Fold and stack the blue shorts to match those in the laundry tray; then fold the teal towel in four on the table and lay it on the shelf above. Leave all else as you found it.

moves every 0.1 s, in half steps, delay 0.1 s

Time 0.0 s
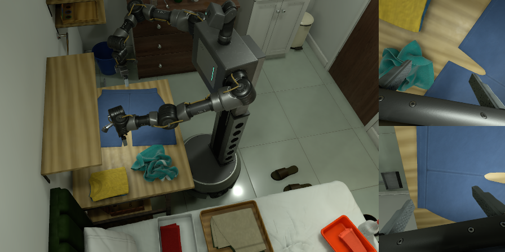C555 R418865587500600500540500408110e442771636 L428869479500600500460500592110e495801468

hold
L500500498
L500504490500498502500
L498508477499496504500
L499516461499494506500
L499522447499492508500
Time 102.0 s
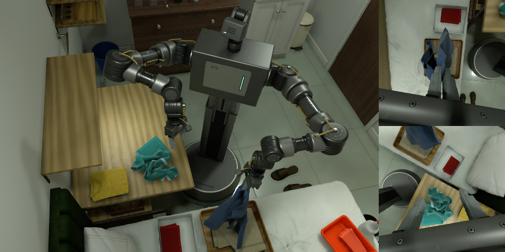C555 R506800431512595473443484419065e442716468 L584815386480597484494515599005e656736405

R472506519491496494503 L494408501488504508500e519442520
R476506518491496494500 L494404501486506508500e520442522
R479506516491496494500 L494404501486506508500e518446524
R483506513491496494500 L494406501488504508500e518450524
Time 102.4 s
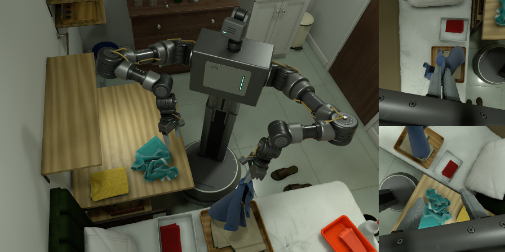C555 R501801434516593468445481419068e436719474 L583799386475594477497523597005e659727409

R490506510491496492503 L492408501488504508500e518448526
R495508507492496490500 L490404500488506512500e521448530
R497510508492496488500 L487406504487506514500e527458529
R499510508492494488500 L486406508489506516500e528470527
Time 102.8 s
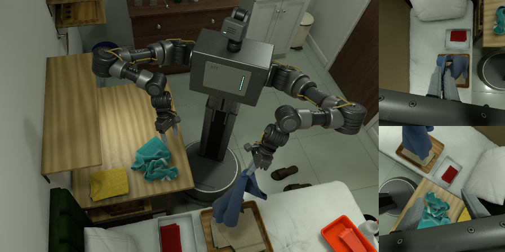C555 R499803436522590462446479418071e429725480 L581780386467590470498531595005e663717414

R501510506492494488503 L482406511489508518500e526474527
R501512506494494489500 L481406513489508518500e524474527
R499512504494494487500 L479406516491508519500e520474524
R499514504492494486500 L476410520491508519500e514478521
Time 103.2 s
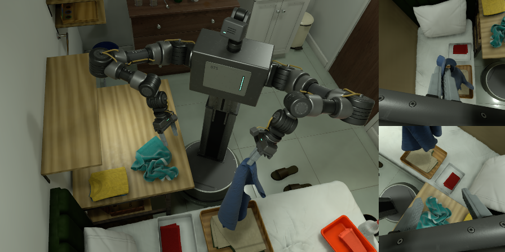C555 R499805437531586459448479417074e423732486 L577761388455582466498538593005e668711419

R499516504492494486503 L474410522491508519500e513478521
R501518506492494486500 L473410524489508516500e508476522
R501518504492494488500 L473408526489506516500e507476519
R501518504494494489500 L470412529489506516500e505478517
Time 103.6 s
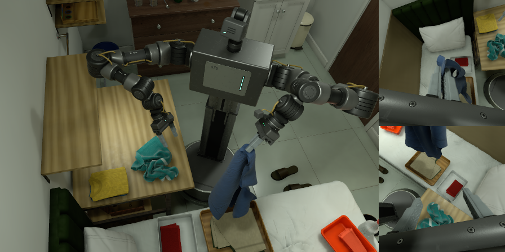C555 R500809438541580456450480416077e417741494 L572743393443574463498544590005e671706424

R502518502494494487500 L470414529491508519500e503478517
R502520502492494486500 L470414529491508519500e501478516
R502520500492494488503 L470416529491506517500e497478516
R502516500494496491500 L473430526491506515500e496480513
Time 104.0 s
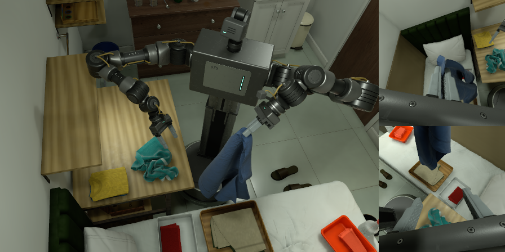C555 R500814438550573454452479415077e413751503 L565723399432562461496550587005e671700428

R500512502495496493500 L480450519494504511500
L490474510
L499490504
hold
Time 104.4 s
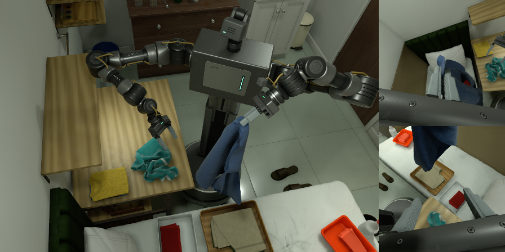C555 R500815438553571453453479414080e412753505 L562716402428558461496552585005e670698429

hold
R502500500 L502498500498500502500
hold
hold
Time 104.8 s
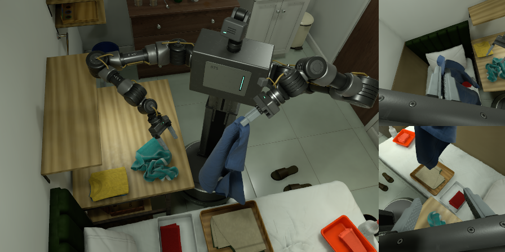C555 R500815438553571453453479414080e412753505 L563716402428557461495553585005e671698429

L500500500
L500500500
hold
hold
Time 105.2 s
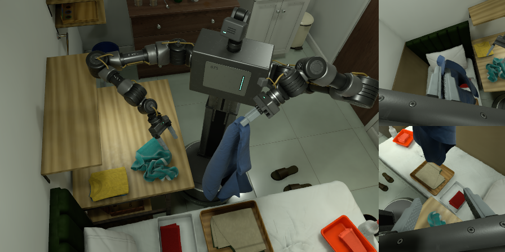C555 R500815438553571453453479414080e412754505 L563716402428557461495553585005e671698429

hold
hold
hold
hold
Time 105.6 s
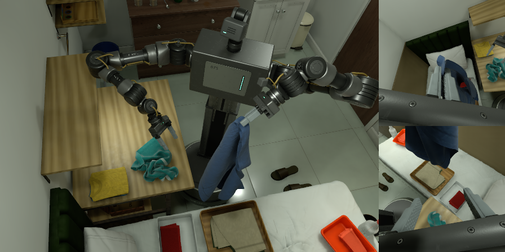C555 R500815438553571453453479414080e412753505 L563716402428557461495553585005e671698429

hold
hold
hold
hold
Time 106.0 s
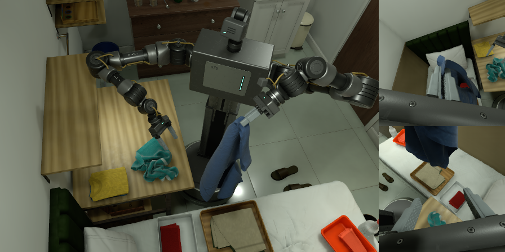C555 R500815438553571453453479414080e412753505 L563716402428557461495553585005e671698429

hold
hold
hold
hold
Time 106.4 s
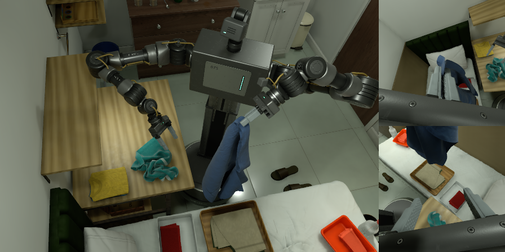C555 R500815438553571453453479414080e412753505 L563716402428557461495553585005e671698429

hold
hold
hold
hold
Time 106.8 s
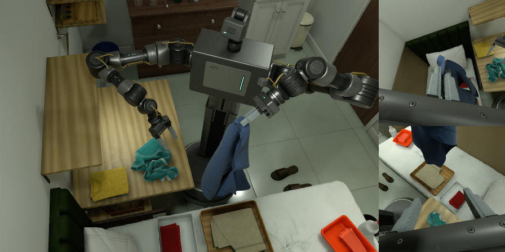C555 R500815438553571453453479414080e412753505 L563716402428557461495553585005e671698429

hold
hold
hold
hold
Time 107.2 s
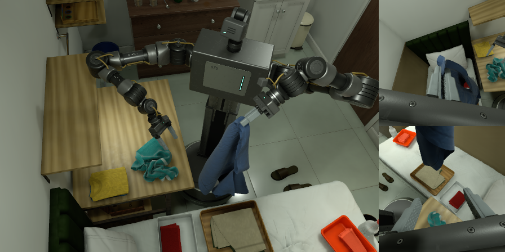C555 R500815438553571453453479414080e412753505 L563716402428557461495553585005e671698429

hold
hold
hold
hold
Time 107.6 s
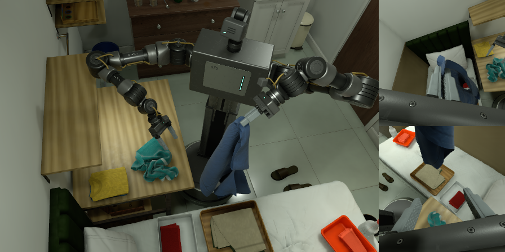C555 R500815438553571453453479414080e412753505 L563716402428557461495553585005e671698429

hold
hold
hold
hold
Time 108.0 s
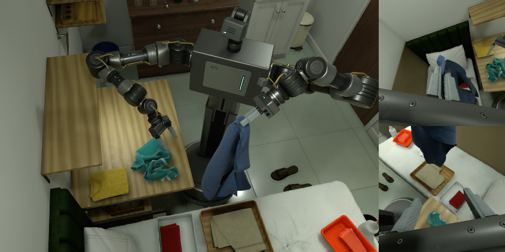C555 R500815438553571453453479414080e412753505 L563716402428557461495553585005e671698429

hold
hold
hold
B500500495
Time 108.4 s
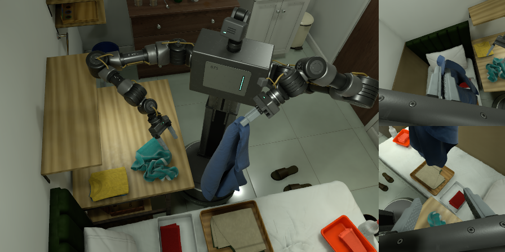C555 R500815438553571453453479414080e412753505 L563716402428557461495553585005e671698429

B500500487
B500500477
L496498501 B500500468
R495500503 B500500459
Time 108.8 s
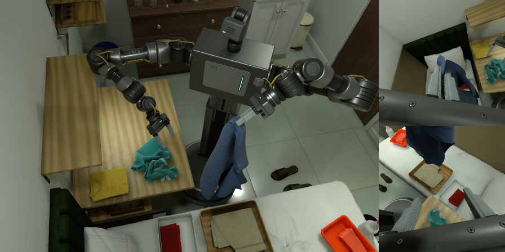C555 R496815441551571451449479417080e412753510 L557716402426557464499553585005e667698426

L495498503 B500500451
B500500444
L497498504500502500500 B500500438
L500498502 B500500431
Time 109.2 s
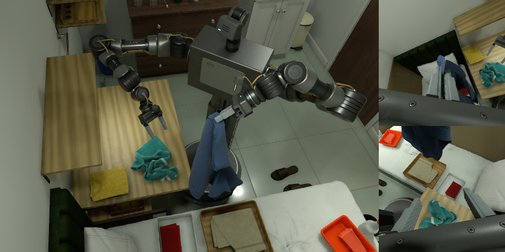C555 R483815454543571444437479425080e410753533 L537716406422557476512553584005e651698414

R500500502500502500500 B500500427
B500500423
B500500420
B500500417
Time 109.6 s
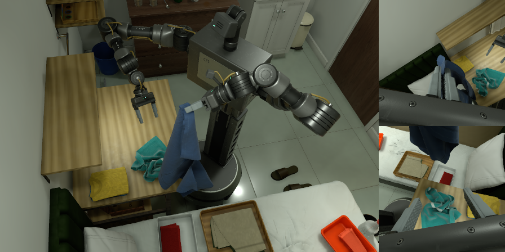C555 R467815479527571435420479444080e418754577 L507716418418557497534552578005e616698396

B500500417
R502498502 L502498502 B500500418
B500500419
B500500421
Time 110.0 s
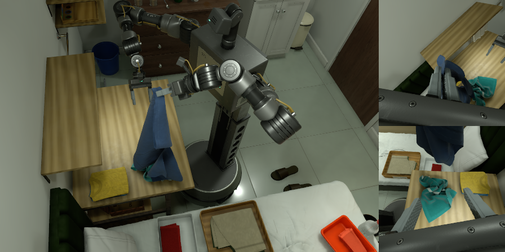C555 R458815506510571430408479466080e434753613 L482716438420557517552552568005e582698389

B500500425
B500500431
B500500436
B500500443
